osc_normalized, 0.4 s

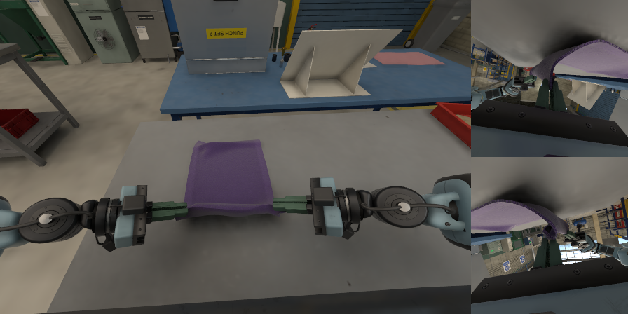R 380 -115 107, 25 89 -39, -96 27 0, 3. L 380 112 105, 23 -89 -40, 97 25 -1, 5. Base. Head -3 48. Camera 204 -4 477, 67 -3 -74, -5 -100 0

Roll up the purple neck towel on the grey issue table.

[-0.152, 0.000, -0.155, -0.011, 0.012, 0.001, 0.97, -0.151, 0.003, -0.158, 0.000, 0.000, 0.000, 0.95, 0.000, 0.000, 0.000, 0.000, 0.000]
